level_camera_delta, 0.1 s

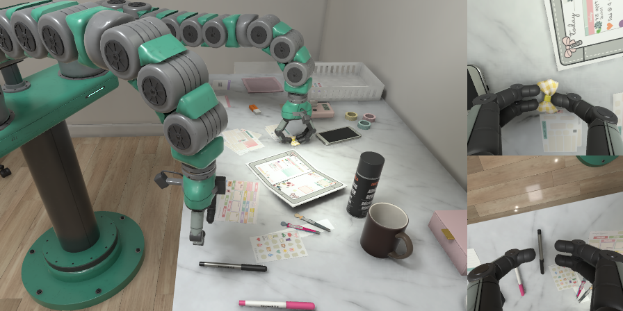R -57 520 483, 0 100 0, 10 0 99, 26, tips 0 -22 130, 12 21 131, -12 21 130. L 199 614 947, 4 100 -4, -98 3 -19, 15, tips 0 17 129, 12 -15 131, -12 -17 131. Camera 1364, 0 58 82, 100 -1 0

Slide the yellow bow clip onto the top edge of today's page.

Rt500499500i500500500m500500500 L500502500500500500499t500500499i500502498m500503499
